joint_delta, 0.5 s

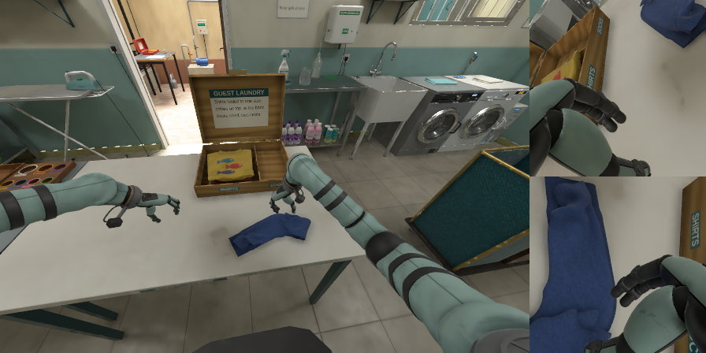R joints 45 27 -25 89 90 -120 19, 498 -150 889, -18 -31 -93, 45 82 -36, 50, tips 12 8 104, 18 70 105, 3 70 105. L joints 76 72 -90 93 129 -39 -32, 515 250 913, -1 0 -100, -50 87 0, 43, tips 13 -12 105, 18 -67 106, 4 -67 105. Torso joints 276. Base. Head -9 37. Camera 128 -12 1410, 73 -12 -68, -15 -99 1

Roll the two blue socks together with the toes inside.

R436523565568504561436501t500500500i500501500m500500500 L499498500498500500499501t500500500i500500500m500500500 B500500500 E500500
